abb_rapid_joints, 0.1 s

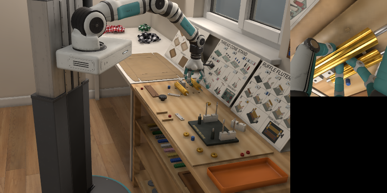R joints -62 74 56 0 49 -156, 378 612 58, 0 1 -100, -79 -62 -1, 29, tips 0 -22 146, 111 -36 130, 12 19 146, -12 19 146, -112 -36 129. Torso joints 766. Base. Camera 838 -1255 792, -35 85 -40, 92 39 3
MoveAbsJ [-62.5,73.9,56.3,0.1,49.1,-155.9], vmax, fine, tool0;
g_MoveTo 28.9;
Set_thumb [0.0,-21.9,145.7];
Set_index [110.9,-36.4,129.7];
Set_middle [12.0,19.4,145.7];
Set_ring [-11.7,19.4,145.5];
Set_little [-111.5,-36.2,129.3];
Set_torso [766.5];
Set_base [0.0,0.0,0.0];

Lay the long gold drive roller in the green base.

MoveAbsJ [-61.8,66.6,62.8,-0.4,49.7,-148.2], vmax, fine, tool0;
g_MoveTo 13.9;
Set_thumb [0.0,1.4,131.3];
Set_index [111.6,-36.7,128.9];
Set_middle [2.9,-0.5,134.4];
Set_ring [-2.6,-0.5,133.5];
Set_little [-111.6,-36.3,129.6];
Set_base [0.0,0.1,0.0];
